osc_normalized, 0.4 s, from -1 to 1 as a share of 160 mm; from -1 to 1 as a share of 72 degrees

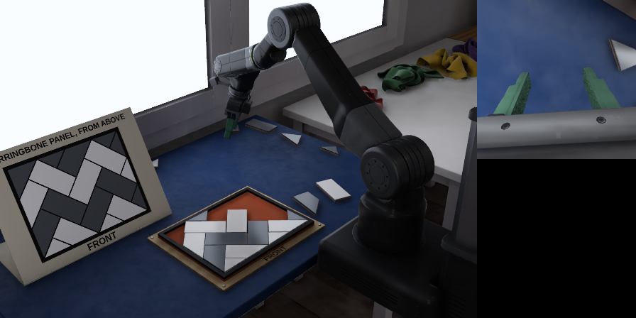R 754 -159 57, 19 13 -97, 53 -85 -1, 64. Base. Camera -539 1053 903, 63 -61 -47, -70 -72 -1

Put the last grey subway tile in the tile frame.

[0.070, -0.665, -0.034, -0.047, 0.110, -0.219, -0.17, 0.000, 0.000, 0.000]
